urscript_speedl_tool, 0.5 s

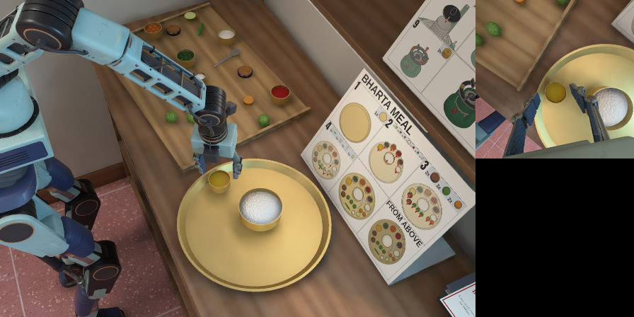R -55 1074 808, 3 99 17, 98 0 -18, 74. Base. Camera 1151, -1 79 62, 100 1 0

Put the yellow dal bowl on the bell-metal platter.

speedl(in_tool([-0.010, -0.001, 0.053, 0.00, 0.00, 0.00]), a=5)
rq_move(119)
set_base([0.000, 0.000, 0.000])
